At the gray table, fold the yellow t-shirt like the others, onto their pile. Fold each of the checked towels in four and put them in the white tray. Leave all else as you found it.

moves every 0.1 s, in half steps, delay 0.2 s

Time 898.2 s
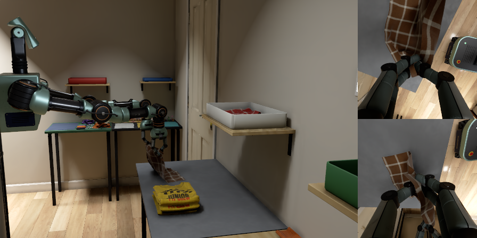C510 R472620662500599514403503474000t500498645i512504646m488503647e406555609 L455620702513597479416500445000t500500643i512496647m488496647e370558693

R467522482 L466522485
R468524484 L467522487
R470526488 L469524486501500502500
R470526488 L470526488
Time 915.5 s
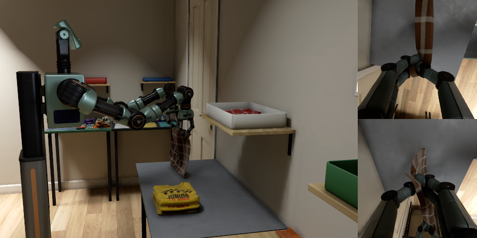C510 R509597679505599516404509474000t500498645i512504646m488503647e443568630 L493597720517597481407510466000t500500643i512496647m488496647e410568710

R500498500 L500498500 B499500500
R505498502 L505498502 B496500500
R511498504 L511498504 B493500500
R513496505 L514496507 B490500500
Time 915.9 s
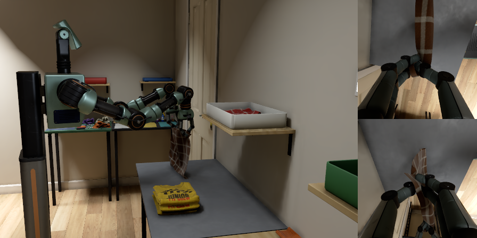C510 R509598679505599516404509474000t500498645i512504646m488503647e443568630 L493597720517597481407510466000t500500643i512496647m488496647e410568710

R517496508 L517496508 B488500500
R519496508 L518496509 B486500500
R522498509 L520498510 B486500500
R519498508 L519498508 B487500500
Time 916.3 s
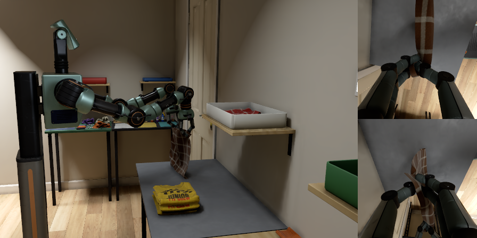C510 R510597679505599516404509474000t500498645i512504646m488503647e442563629 L493597720517597481407510466000t500500643i512496647m488496647e409563710

R517498508 L519496507 B488500500
R516498506 L514498507 B490500500
R510498502 L509498505 B493500500
R502496499 L503498501 B496500500
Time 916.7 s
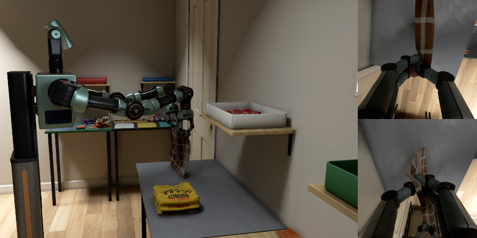C510 R509598679505599516404509474000t500498645i512504646m488503647e440554627 L493597719517597481407510466000t500500643i512496647m488496647e406553710

R499500498
hold
hold
hold
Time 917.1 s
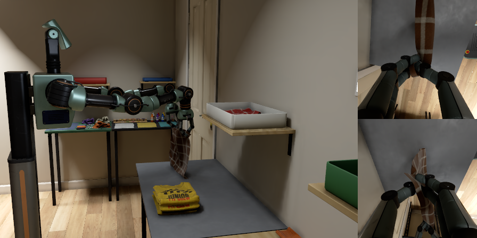C510 R509598679505599516404509474000t500498645i512504646m488503647e440549626 L493597720517597481407510466000t500500643i512496647m488496647e405547710

hold
L492496497
hold
hold
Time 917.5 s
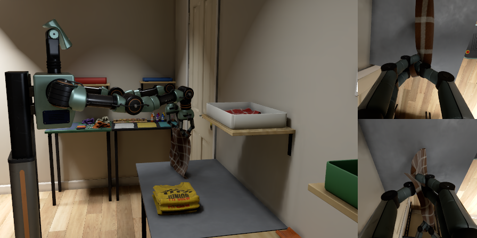C510 R509598679505599516404509474000t500498645i512504646m488503647e440549626 L493597720517597481407510466000t500500643i512496647m488496647e405547710

hold
hold
R485508492 L483508492
R474520488 L473520489
R469528486 L466530485498498501500
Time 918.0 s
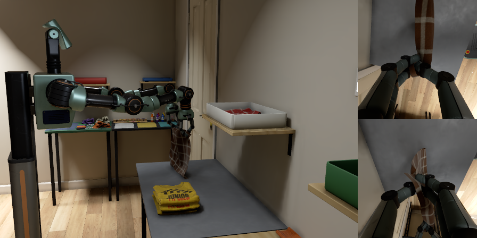C510 R509598679505599516404509474000t500498645i512504646m488503647e440549626 L493597720517597481407510466000t500500643i512496647m488496647e405548710

R472526487499502503500 L469526486
R473526486 L471526485499498503500
R473526486 L471528485499498503500
R472528487 L472528487499498503500
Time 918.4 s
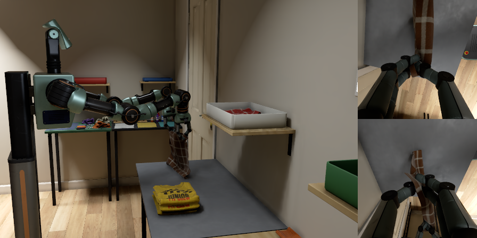C510 R505603677505599516404508475000t500498645i512504646m488503647e436561626 L488602717518597481407510465000t500500643i512496647m488496647e402562708

R473526489499500503500 L473528489499498503500
R473528489 L473528489499496503500
R474526488499498503500 L473528489499496503500
R473530486500498504500 L473528486497498504500
